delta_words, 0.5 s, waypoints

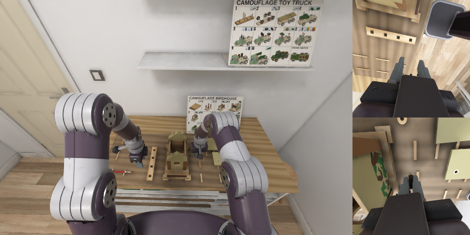R 136 784 472, 0 100 0, 99 0 11, 12. L -180 650 356, 0 100 0, -1 0 -100, 36. Base. Camera 863, 0 69 73, 100 0 0

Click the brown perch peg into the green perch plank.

R near 100 tipaway 33 cw 1 tipleft 5 close 12 L right 0 tipaway 0 B500500500
